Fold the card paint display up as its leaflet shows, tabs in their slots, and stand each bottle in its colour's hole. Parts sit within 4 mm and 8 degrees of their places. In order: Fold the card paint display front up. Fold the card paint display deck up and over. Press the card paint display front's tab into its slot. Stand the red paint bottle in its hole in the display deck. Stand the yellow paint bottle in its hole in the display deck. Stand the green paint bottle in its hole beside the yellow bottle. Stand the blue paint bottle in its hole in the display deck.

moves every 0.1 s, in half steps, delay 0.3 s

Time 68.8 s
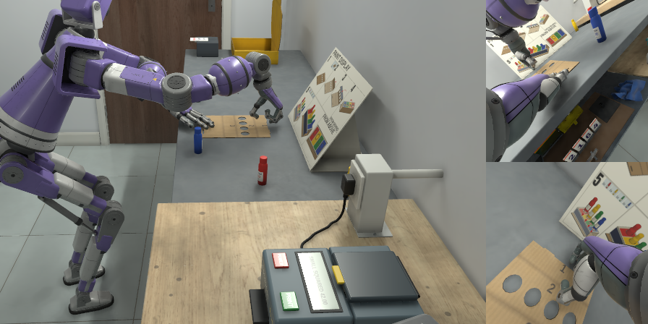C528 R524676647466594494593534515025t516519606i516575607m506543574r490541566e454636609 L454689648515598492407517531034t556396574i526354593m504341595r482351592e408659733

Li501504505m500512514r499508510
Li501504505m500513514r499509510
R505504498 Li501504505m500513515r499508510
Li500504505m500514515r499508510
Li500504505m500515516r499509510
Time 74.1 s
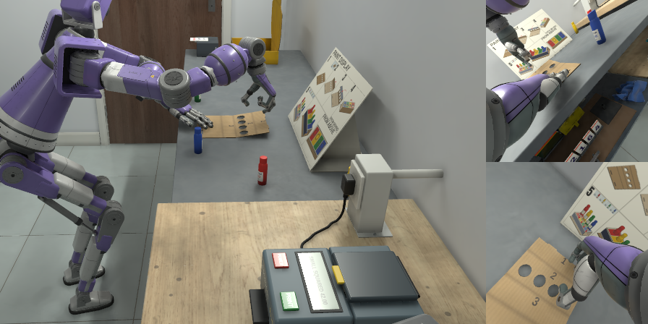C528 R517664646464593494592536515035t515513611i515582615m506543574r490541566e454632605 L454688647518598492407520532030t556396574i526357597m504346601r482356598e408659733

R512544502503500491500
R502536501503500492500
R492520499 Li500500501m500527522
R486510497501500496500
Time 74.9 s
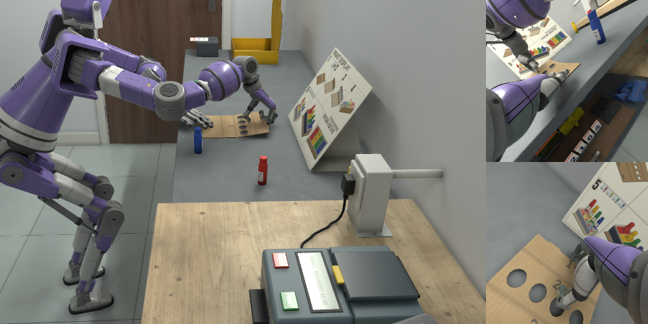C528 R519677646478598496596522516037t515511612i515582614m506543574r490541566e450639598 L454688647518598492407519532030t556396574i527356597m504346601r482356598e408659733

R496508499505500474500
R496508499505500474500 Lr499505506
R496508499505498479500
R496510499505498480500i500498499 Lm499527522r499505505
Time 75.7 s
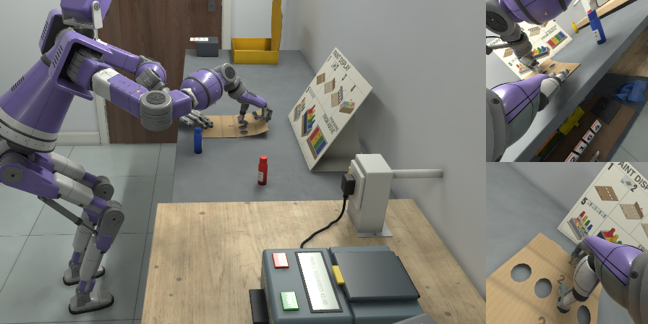C528 R517677647510600501598490517036t515513611i515585614m506543574r490541566e442642584 L454688647518598492407519532030t556396574i527356597m504346601r482356598e408659733

R492508497505500474500t501495503i501494498
R492508497502500482500t501494504i501493498 Lr500504505
R494510500501500490500t501492503
Rt501490503i500493498
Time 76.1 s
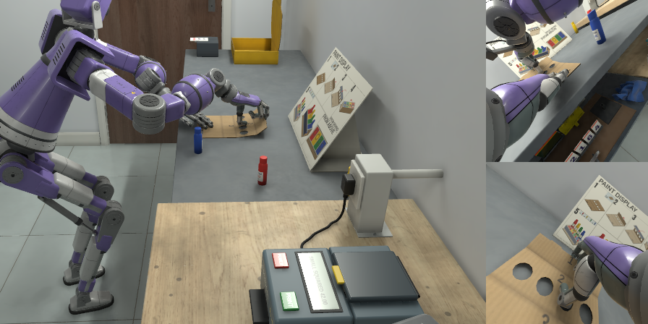C528 R516676647528596505595471516034t515515611i515585614m506543574r490541566e437642579 L454688647518598492407519532030t556396574i527356597m504346601r482355598e408659733

R498514499t501489503i500493499 Li499500500r499504504
R503514499498500506500t501488503i500492499 Lr499503504
R513514498495500520500t501487502
R519512500496500530500t501487502 Lm500527522
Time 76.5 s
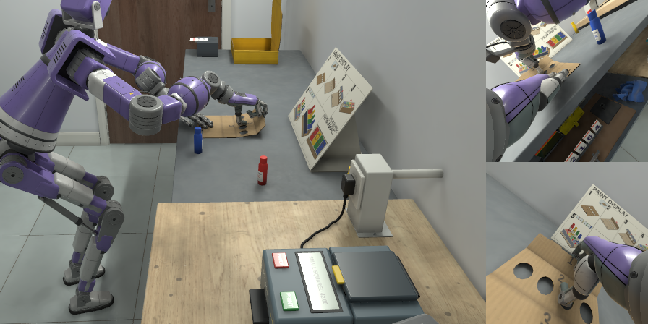C528 R516675647534594506593465515032t514517612i515584613m506543574r490541566e435642576 L454688647518598492407519532030t556396574i527356597m504346601r482355598e408659733

R523508502495500532500t500488501 Lr500507507
R525498500493500532500 Lr500508507
R527484501493500532500t500494500i500499500 Lr500507506
R525470502497500528500t500502499i500503501 Lr500504503
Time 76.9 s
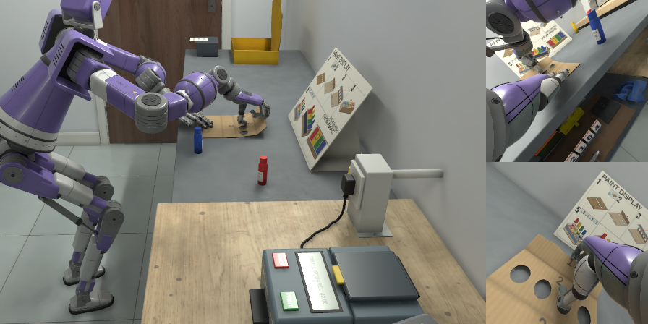C528 R518676647518598503597482516036t515510613i515579613m506543574r490541566e439642580 L454688647518598492407519532030t556396574i526356596m504346601r482355598e408659733

R515460501495500526500t500507499i500505501 Li501500500r500504504
R500456500497500522500t500508499 Lm499526522
R487452500497500520500i500503500 Lr499503504
R467462497497500516500
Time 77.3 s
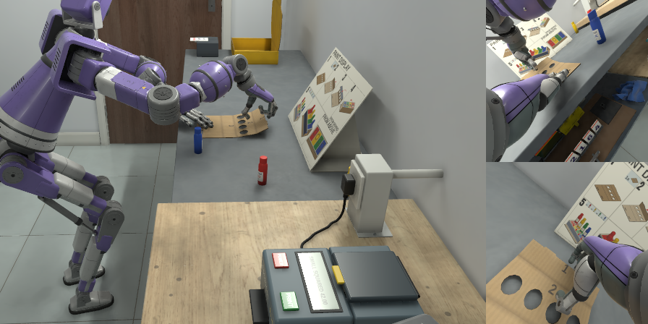C528 R522671647495600499599505516042t515504613i515578613m506543574r490541566e446640591 L454688647518598492407519532030t556396574i526356596m505346601r482356597e408659733

R442478495496500511500 L499530504i500501501r499505506
R445492494 Lm499527523r500505505
R476500496
R496504499501500503500
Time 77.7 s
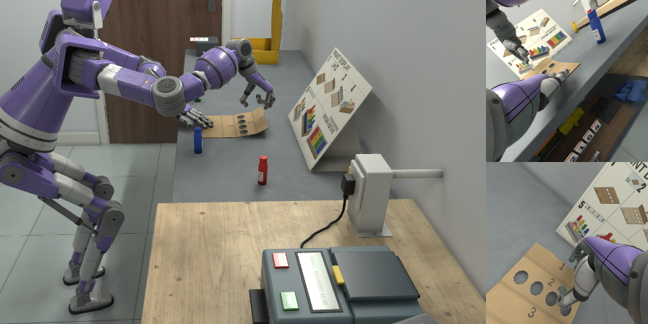C528 R515662646482598497597519516037t515511613i515582613m506543574r490541566e450635596 L454688647517598492407519532030t556396574i527356596m504345600r482355597e408659733

Lr500505505
R504502499 Lm500528522r500505506
Rt500499501i500503501m500500501
Rt501490505i500514502m499504512r500499505 Lm500527522
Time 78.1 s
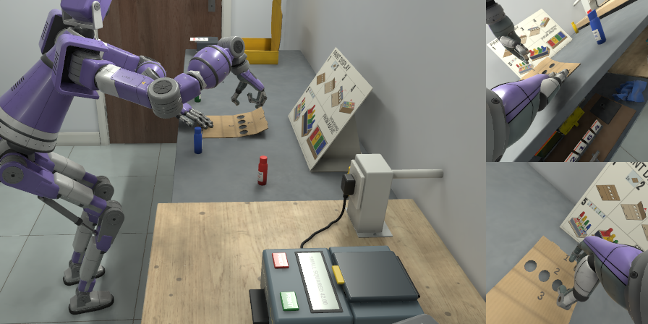C528 R509661646480598497597520516037t515511613i515582613m506543574r490541566e448635591 L454688647518598492407519532030t556396574i527356597m504345601r482355597e408659733

Rt501474506i502527500m498527534r499507526 Lm499528522r500504505
Rt500461498i505538495m498565538r497546547
Rt499464489i506533492m499578520r495581535 Lr500504504
Rt498478488i504520493m500557501r498575513 Lr500503504
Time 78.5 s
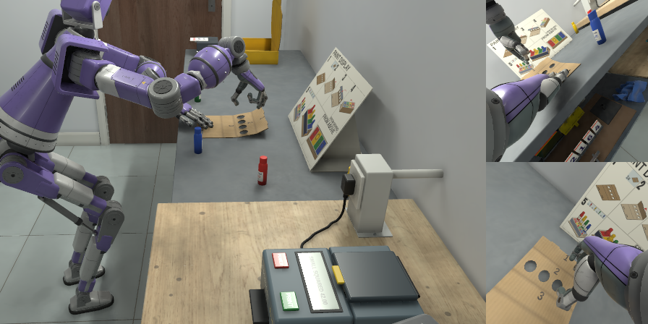C528 R510661646480598497597521516048t516505616i515591615m505545582r490540570e448635592 L454688647518598492407520532030t556396574i527357597m504346601r482355598e408659733

Rt499492492r502543494
Rt500498497m500510495r502516493 Lm499529522r500503503
Rr502510494 Lr500504504
R500520500t500499499m500504498r501507496 Lr500506506
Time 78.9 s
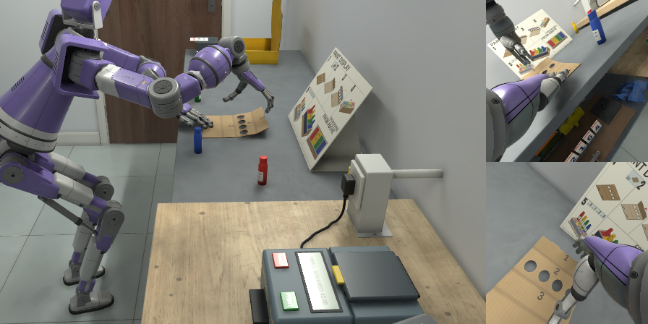C528 R510661646480598497597521516096t515465608i521629608m504623612r486618611e448635592 L454688647518598492407520532030t556396574i527357597m504346601r482355598e408659733

R497552501 Lr500504503
R493564502 Lr500504503
R487548502
R485522499
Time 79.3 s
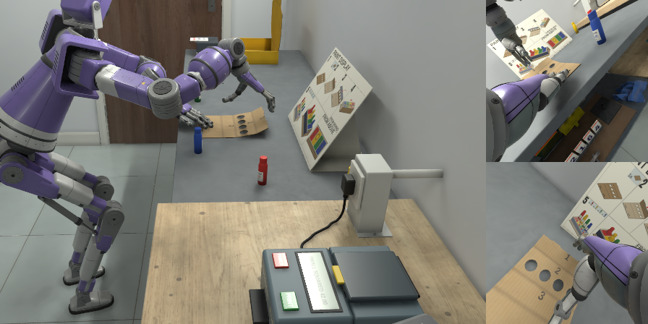C528 R509664646480598496597520516096t515464606i521629607m504630608r488630605e448635591 L454688647518598492407520532029t556396574i527357597m504346601r482356598e408659733

R484502499 Lr500503503
R482488498 Lm500528522r500502503
R482484498
R482484498i500495504 Lr500503504
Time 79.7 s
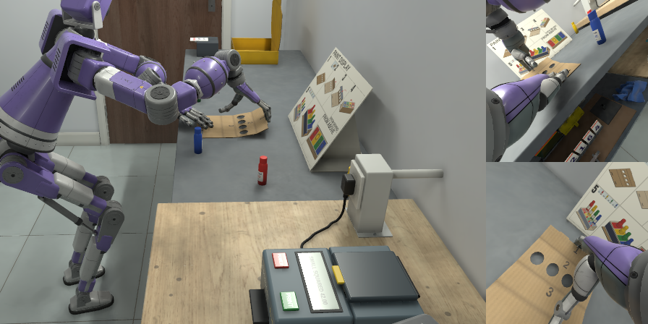C528 R506672646480598497597520516096t515464606i521631606m504630608r488631605e445638588 L454688647518598492407520532030t556396574i527357597m504346601r482356597e408659733

R480484497i500493505
R477488498i500492506 Lm499527522
R473492497i500491507m500498501
R472496497i501490507r500498501
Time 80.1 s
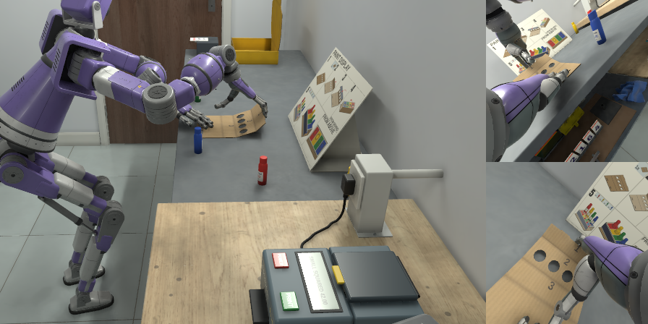C528 R502667646481598497597519516096t515464606i521635603m504632607r487632604e444637586 L454688647518598492407520532030t556396574i527357597m505346601r482355598e408659733

R472500497i501489508
R470504496i501487509
R469508498m500497502r500498501
R472514497i500488508r500500501
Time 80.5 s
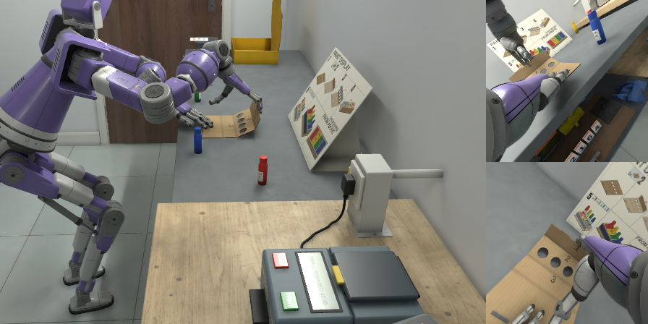C528 R498664646482598497597518516096t515464606i521634603m504631607r487632604e443636584 L454688647518598492407519532030t556396574i527357597m504346601r482355597e408659733

R475516498r500501500
R482522498497500508500
R490528499499500510500
R494532498497500514500
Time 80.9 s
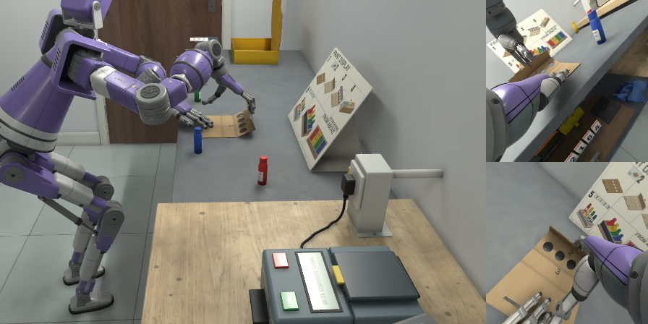C528 R492664645482598497597518516096t515464606i521630607m504631608r488630605e440635581 L454688647518598492407519532030t556396574i527357597m504346601r482355597e408659733

R494530498497498520500
R494530500496498524500 Lm499527522
R496532501496500524500
R498528499496500518500i500494503
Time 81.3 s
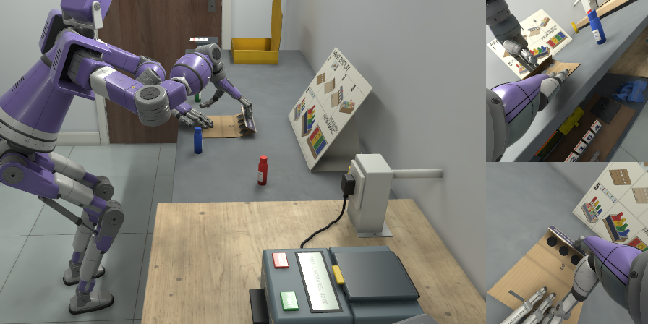C528 R490669645476597496596524516096t515464606i521629608m504631608r488631605e440636580 L454688647518598492407519532030t556396574i527357597m504346601r482355597e408659733

Ri500496502m500496501
Ri500499501
Ri500499501m500496502 Lr500504505
R504504499499500508500i500500501
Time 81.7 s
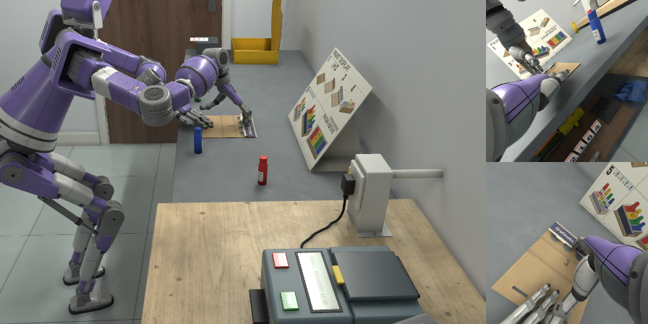C528 R489672645466594494593535515096t515464606i521625610m504631608r488631605e442638583 L454688647518598492407519532030t556396574i527357597m504346601r482355597e408659733

R515488501499500510500i500501500
R527476501499500510500i500502499 Lr500503504
R537478502496500511500i500503498m500500501 Lr500504504
R547488504497500514500i500503498m500502500 Lr500505505
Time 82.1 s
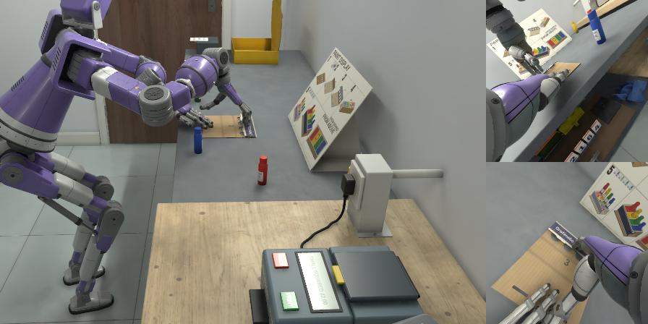C528 R489672645465593494592536516096t515464606i521625610m504629608r488631605e442638583 L454688647518598492407519532030t556396574i527357597m504346601r482355597e408659733

R554500504497500514500m500502499 Lr500506506
R543506504498500512500i500501499m500502499 Lr500504504
R523506502i500501499
hold
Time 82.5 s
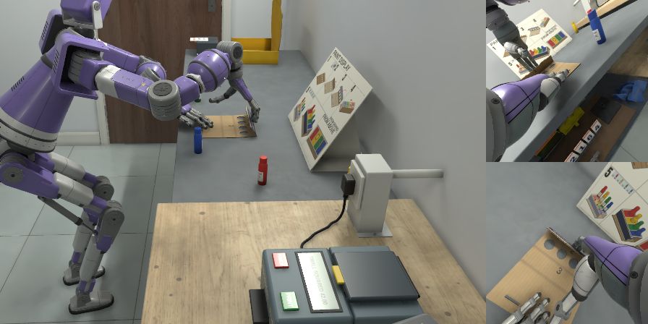C528 R497667645457590493589544515096t515464606i521629608m504629609r488631605e447636591 L454688647518598492407519532030t556396574i527357597m504346601r482355597e408659733

R503502499
hold
hold
hold
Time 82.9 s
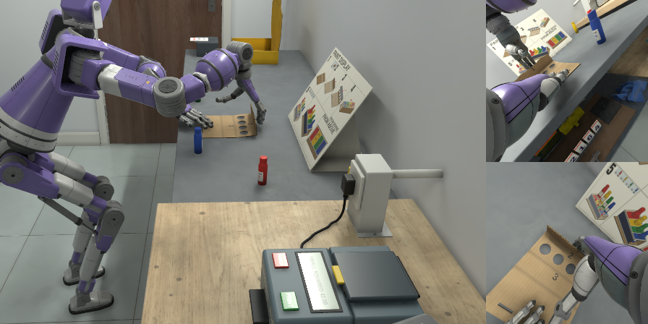C528 R501668646453588492587547515096t515464606i521630607m504630608r488631605e450636597 L454688647518598492407519532030t556396574i527357597m504346601r482355597e409659733

R496514499499500504500
R492524499497500508500 Lm500526522
R487516500
R485502499501500498500
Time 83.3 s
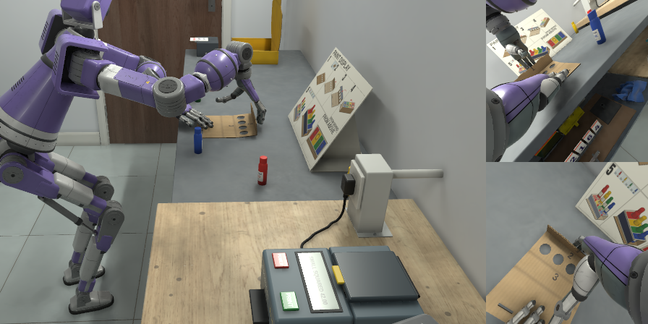C528 R501668646453588492587547514096t515464606i521630607m504630608r488631605e450636597 L454688647518598492407519532030t556396574i527357597m504346601r482355597e408659733

R484494497503500492500
R484490499503500491500 Li499500501m499527522
R482488498502500488500i500496503m500498501
R478490497503500486500i500495504m500497501
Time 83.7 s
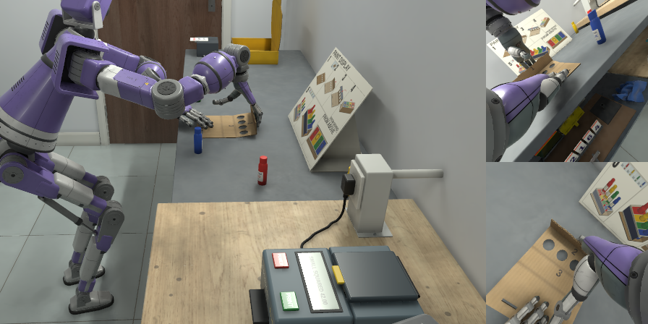C528 R498670646453588492587548514096t515464606i521632605m504632608r488631605e449637595 L454688647518598492407519532030t556396574i527357597m505346601r482355597e408659733

R472490497502498488500i500494505m500496502 Li500503503
R467492497501498492500i500492505m500495502r500498501 Li500503504m499527522
R467502497499500502500i501491507m500493504e485492476 Li500502502
R467514497499500510500i501489507m501492504r500496502 Li500501500m499527522
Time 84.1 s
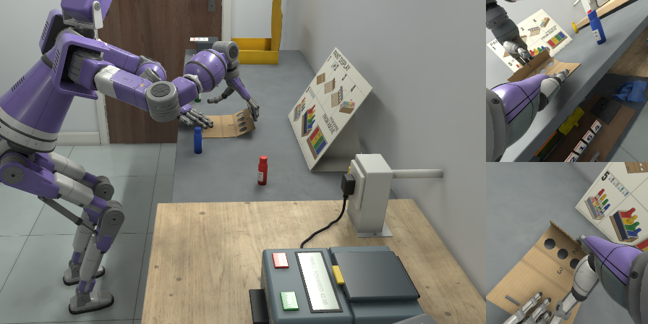C528 R494667645464593494592537515096t515464606i521635603m504634606r487633604e446636589 L454688647518598492407520532030t556396574i526356597m504346601r482355597e408659733

R469526498499500515500i501488508m501492504 Li500501501m499527522
R472532497499500516500i501486509m500496502 Li500499499
R472536497495498520500i501486511r501497502
R473532497495498521500i500487510m500502500r500499501 Li500499499
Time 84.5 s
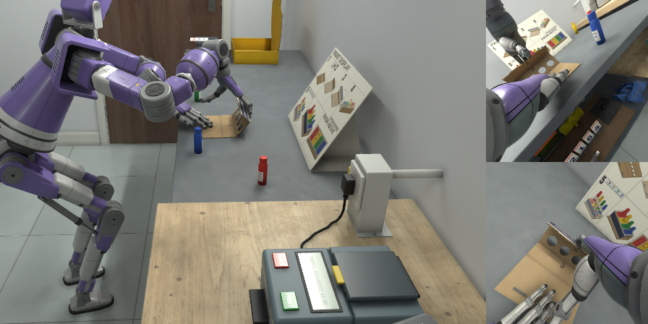C528 R488666645466594494593535515096t515464606i521635603m504629608r487632603e443635584 L454688647518598491407520532029t556396574i527357598m505346602r483356598e408659733

R484518499495498528500m500504498r500501500 Lr499503503
R496504501494500536500r500502499
R501492503493500538500i500499501m500502499e529492544 Li500501500
R501486503493498538500i500498501e526484541 Lm498528522
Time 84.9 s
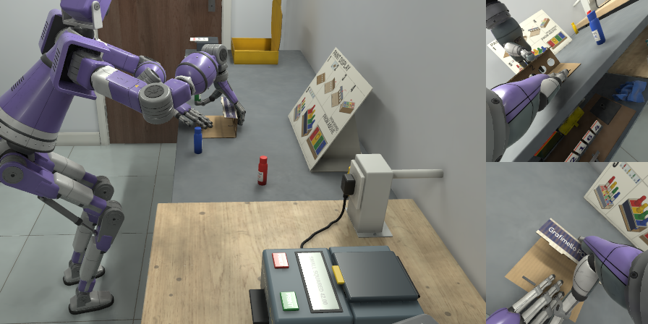C528 R483670644456589493588545514096t515464606i521623611m504628610r488629605e442636583 L453688647518598491407520532030t556396574i527356596m505346601r483356598e408659733

R498482499495498526500i501497502e517478525
R494478500497498514500i501495503e507472509
R487474500i501494504e501474498
R482474498m500498501e498476493
